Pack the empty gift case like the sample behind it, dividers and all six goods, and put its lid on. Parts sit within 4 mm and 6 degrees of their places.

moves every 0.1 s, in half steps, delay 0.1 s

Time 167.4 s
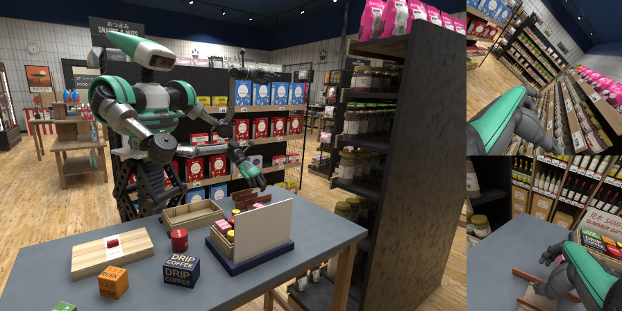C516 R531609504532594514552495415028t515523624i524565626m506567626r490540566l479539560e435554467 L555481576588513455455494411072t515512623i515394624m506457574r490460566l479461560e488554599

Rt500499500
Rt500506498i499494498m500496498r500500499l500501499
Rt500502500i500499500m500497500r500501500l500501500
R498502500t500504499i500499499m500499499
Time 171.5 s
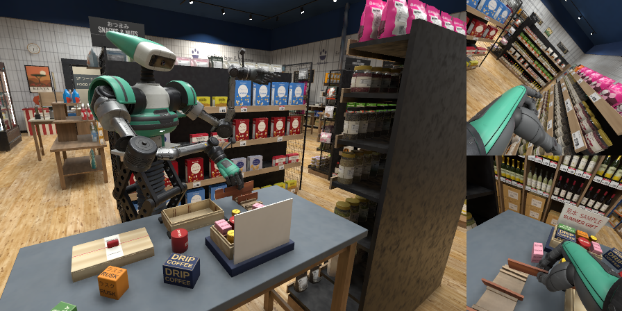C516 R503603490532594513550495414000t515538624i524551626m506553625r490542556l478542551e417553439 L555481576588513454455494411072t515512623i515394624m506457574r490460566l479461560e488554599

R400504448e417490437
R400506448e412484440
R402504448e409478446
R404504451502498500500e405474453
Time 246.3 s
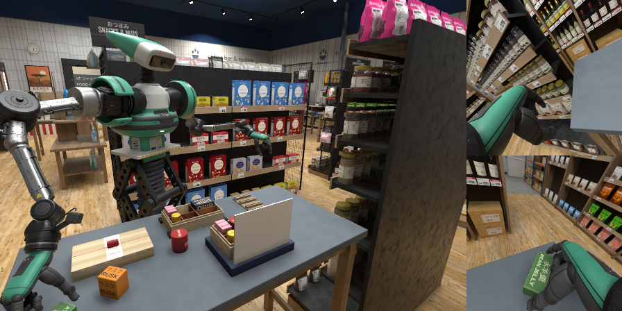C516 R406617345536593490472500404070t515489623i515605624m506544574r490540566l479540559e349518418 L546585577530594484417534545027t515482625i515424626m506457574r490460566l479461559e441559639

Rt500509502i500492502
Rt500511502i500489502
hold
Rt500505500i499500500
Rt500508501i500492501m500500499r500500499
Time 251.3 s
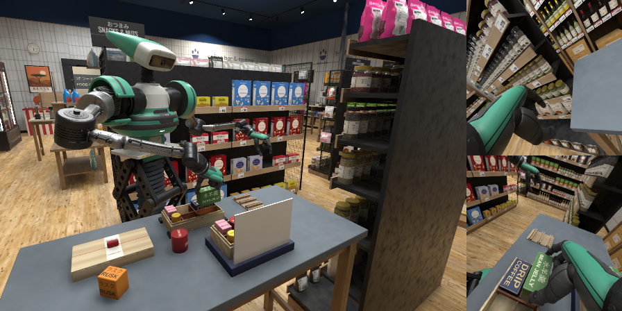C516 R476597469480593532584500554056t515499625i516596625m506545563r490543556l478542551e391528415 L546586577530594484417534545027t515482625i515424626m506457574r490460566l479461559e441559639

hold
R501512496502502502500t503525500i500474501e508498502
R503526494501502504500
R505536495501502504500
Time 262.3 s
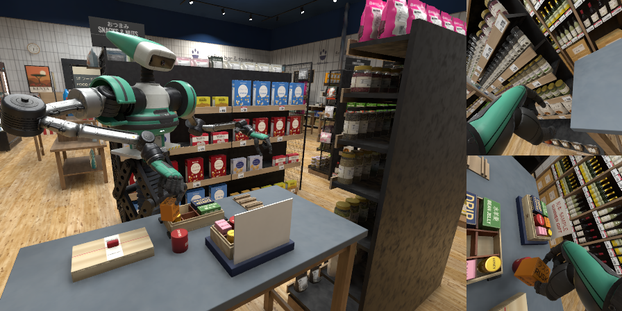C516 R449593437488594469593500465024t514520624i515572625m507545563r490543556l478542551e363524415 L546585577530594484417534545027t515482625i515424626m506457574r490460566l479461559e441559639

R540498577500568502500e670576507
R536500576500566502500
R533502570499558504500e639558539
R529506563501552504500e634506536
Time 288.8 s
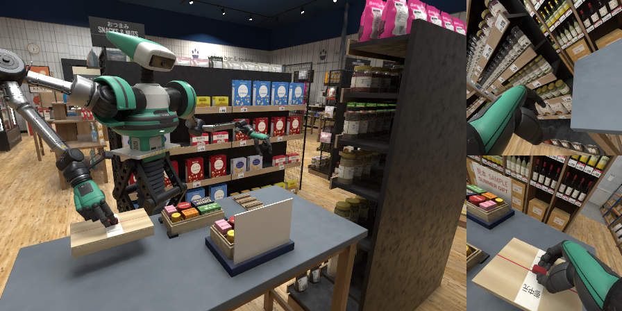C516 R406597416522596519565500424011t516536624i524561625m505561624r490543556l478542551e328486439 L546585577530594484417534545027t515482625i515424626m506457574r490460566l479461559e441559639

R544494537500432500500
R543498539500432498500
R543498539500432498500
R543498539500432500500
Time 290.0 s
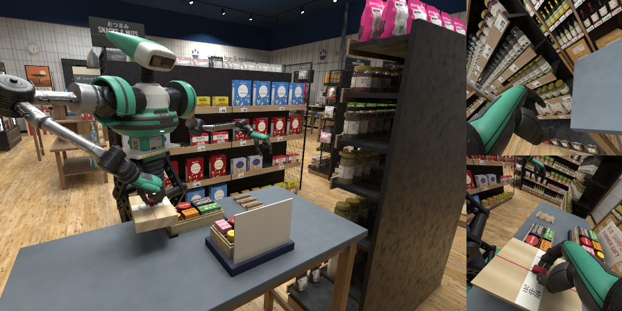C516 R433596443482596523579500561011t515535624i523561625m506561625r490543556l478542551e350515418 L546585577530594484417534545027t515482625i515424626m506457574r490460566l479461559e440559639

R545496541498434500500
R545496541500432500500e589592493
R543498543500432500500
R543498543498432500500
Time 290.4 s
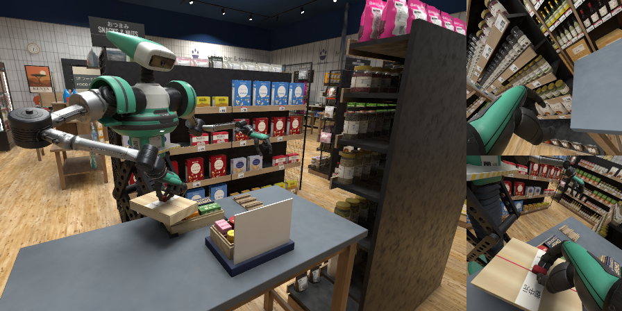C516 R442596451474596512541499591011t515535624i523561625m506561625r490543556l478542551e367534416 L546585577530594484417534545027t515482625i515424626m506457574r490460566l479461559e440559639

R543498543498432502500
R545496543500432502500e615538518
R542496545500432500500
R543498543498432500500
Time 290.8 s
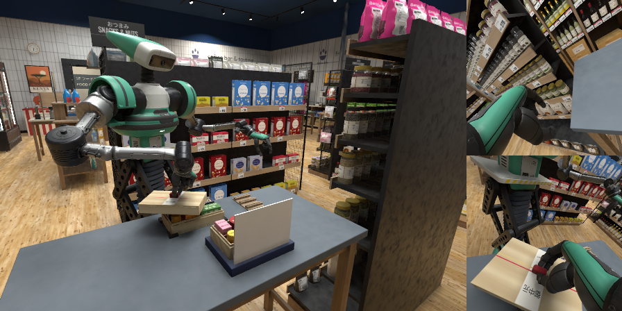C516 R451596460471596498493500600011t515535624i523561625m506561625r490543556l478542551e390543420 L546585577530594484417534545027t515482625i515424626m506457574r490460566l479461559e440559639

R541500543498434500500
R539500542500436500500e602488532
R530510532500452500500e577472521
R519520518498470500500e550482518
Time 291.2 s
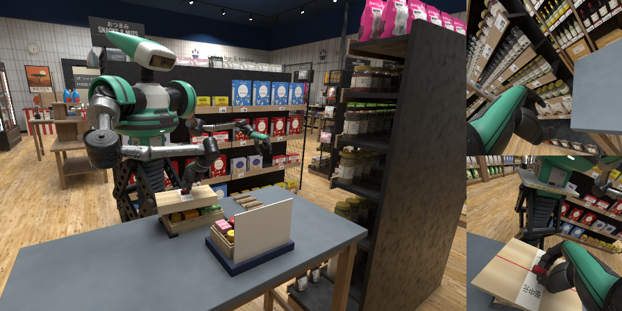C516 R459597468475596486452500587011t515535624i523561625m506561625r490543556l478542551e410542427 L546586577530594484417534544027t515482625i515424626m506457574r490460566l479461559e440559639

R507518507500486500500
hold
hold
hold
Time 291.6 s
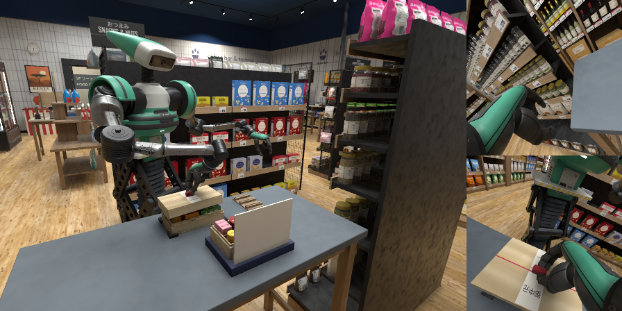C516 R460599469475596484446500584011t515535624i523561625m506561625r490543556l478542551e413542428 L546585577530594484417534545027t515482625i515424626m506457574r490460566l479461559e440559639

hold
hold
hold
hold
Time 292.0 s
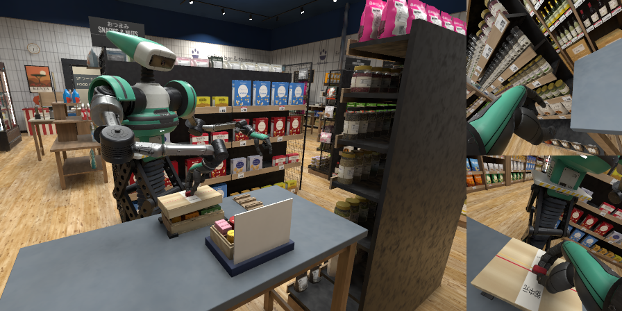C516 R460599469476596484446500584011t515535624i523561625m506561625r490543556l478542551e413542428 L546586577530594484417534545027t515482625i515424626m506457574r490460566l479461559e440559639

R508508502505502505500
R516518503509506508500
R515522499511506506500
R507522493511502504500
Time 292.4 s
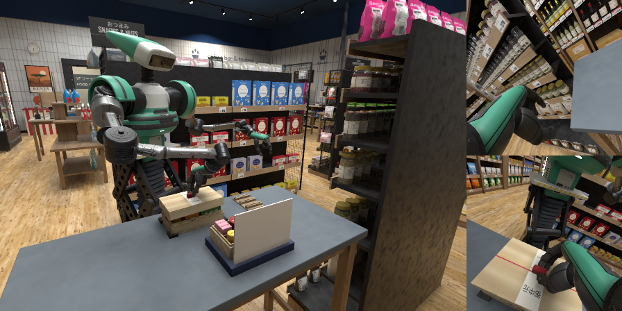C516 R462602469471595490449494586011t515535624i523561625m506561625r490543556l478542551e415544430 L546586577530594484417534545027t515482625i515424626m506457574r490460566l479461559e440559639

R503520493
R501516496
R502508502
R500504508
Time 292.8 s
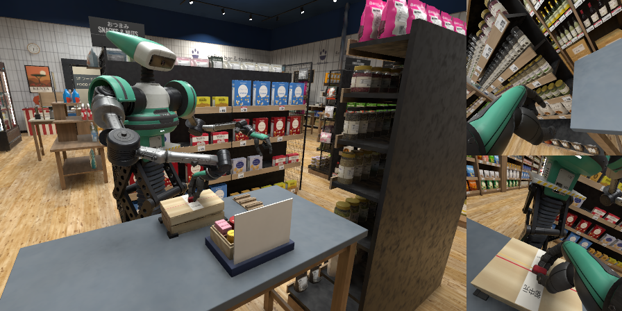C516 R463606468471595493449490585011t515535624i523561625m506561625r490543556l478542551e416545432 L546585577530594484417534545027t515482625i515424626m506457574r490460566l479461559e440559639

R502502511
R500502508
R501504506496500499500
R499506506494500499500
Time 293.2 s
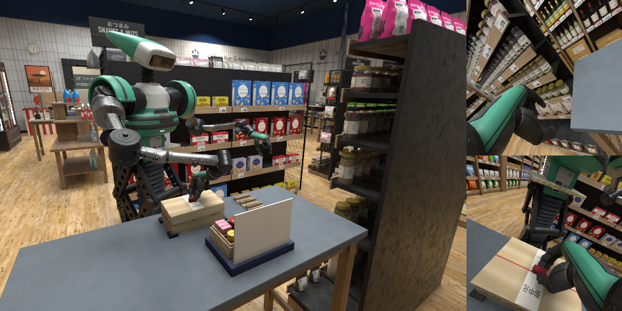C516 R463607470471595491449492585011t515535624i523561625m506561625r490543556l478542551e416546432 L546585577530594484417534545027t515482625i515424626m506457574r490460566l479461559e440559639

R499508504492500498500
R499508504494500499500
R500510502494500499500
R500510500494500499500
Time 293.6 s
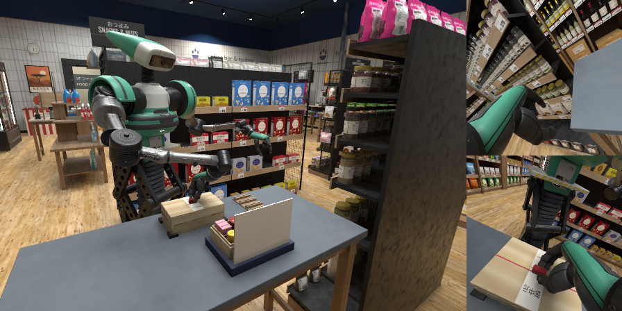C516 R463609471472595487449497586011t515535624i523561625m506561625r490543556l478542551e417546433 L546585577530594484417534545027t515482625i515424626m506457574r490460566l479461559e440559639

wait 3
Rt501515495i499492497m500493497
Rt500505499i500497499m500497499
Rt500499500i500501500m500501500
Rt500499500i500501500
Rt500498500i500502500m500502500
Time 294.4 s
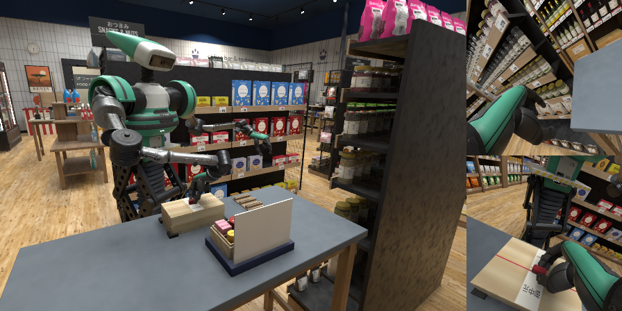C516 R463609471472595486449498586014t515534624i524562625m506562625r490543556l478542551e417546433 L546585577530594484417534545027t515482625i515424626m506457574r490460566l479461559e440559639

R498502500t500498500i500502500m500502500
Rt500497500i500503500m500503500
Rt500496500r500499502l500499501
Ri500501500
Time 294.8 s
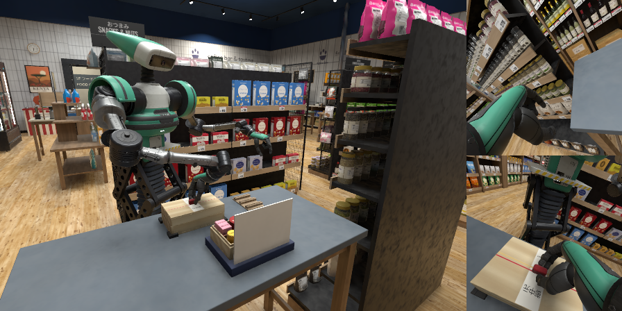C516 R463609470472595486449498586020t515530624i524566625m506565625r490543556l478541551e417546433 L546585577530594484417534545027t515482625i515424626m506457574r490460566l479461559e440559639

Rl500500501
R500496500
R500482500
R500462500t500497500i500502500m500503500r500500502l501500501
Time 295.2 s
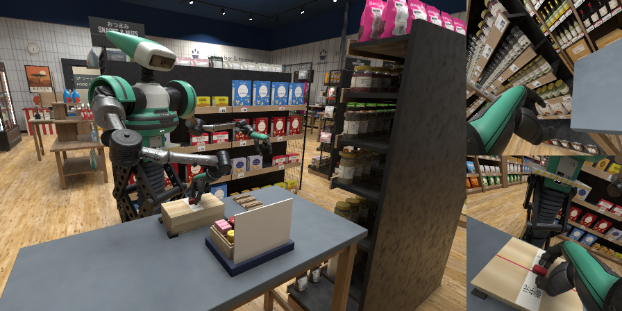C516 R463608471472595486449498586022t515529624i524566625m506566625r490542558l478541552e417545433 L546585577530594484417534545027t515482625i515424626m506457574r490460566l479461559e440559639

R498442500t500491500i500508500m500509500l502497503
R492428500t500486500i500514500m500514500r501497504l501498504e497460475
R475422503t500484500i500516500m500515500r500498504l501498503e486456467
R456424508l500501504e470466466
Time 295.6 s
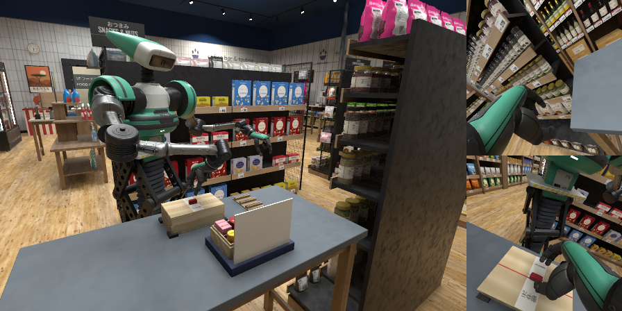C516 R460592471472595486448498586054t515513624i524582625m506582625r490540562l479538556e415539428 L546586577530594484417534545027t515482625i515424626m506457574r490460566l479461559e440559639

R439438510500502502500r500500502e457478467
R431452511r500500502l500501503
R441466509500500502500r500500502
R458476506
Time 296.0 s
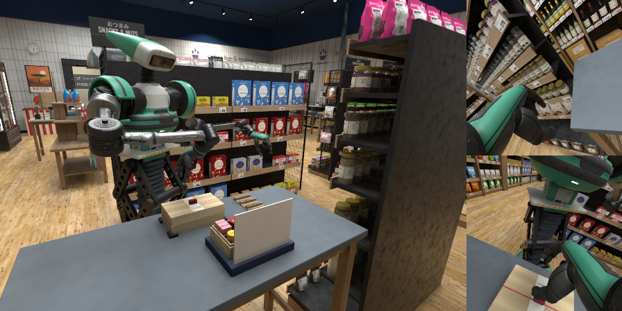C516 R448583473472595485449498586060t515509624i524584625m506584625r490540565l478540559e406535421 L546585577530594484417534545027t515482625i515424626m506457574r490460566l479461559e440559639

R479488504r500500501
hold
hold
R500500500
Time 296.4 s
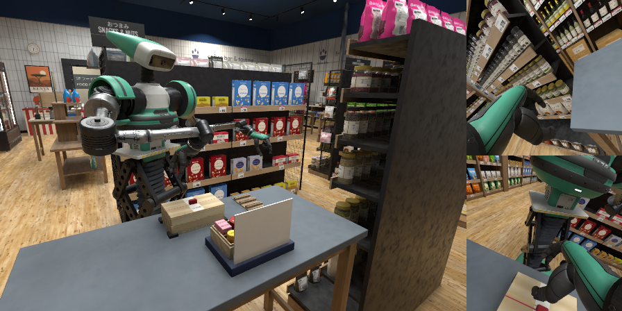C516 R446582474472595486449498586060t515509624i524584625m506584625r490540566l479540560e404534420 L546586577530594484417534545027t515482625i515424626m506457574r490460566l479461559e440559639

hold
hold
hold
hold
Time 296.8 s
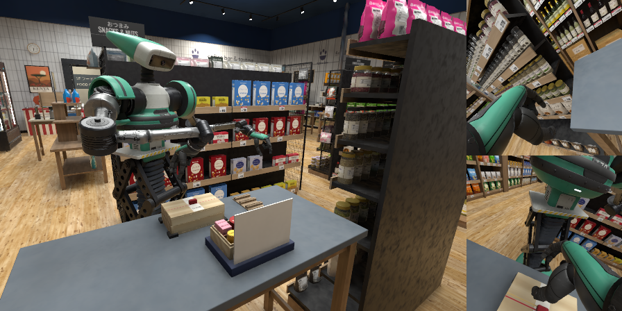C516 R445582474471595486449498586060t515509624i524584625m506584625r490540566l479540560e404534420 L546585577530594484417534545027t515482625i515424626m506457574r490460566l479461559e440559639

hold
hold
hold
hold
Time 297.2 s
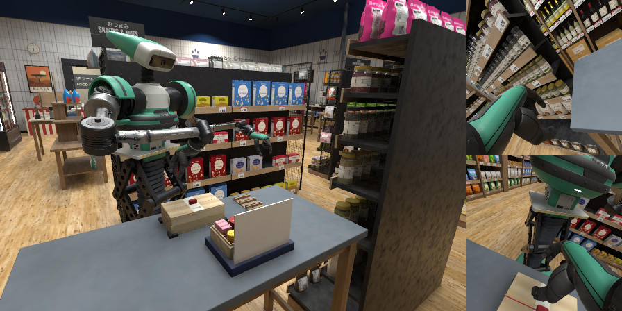C516 R446582474471595486449498586060t515509624i524584625m506584625r490540566l479540560e404534420 L546585577530594484417534545027t515482625i515424626m506457574r490460566l479461559e440559639

done
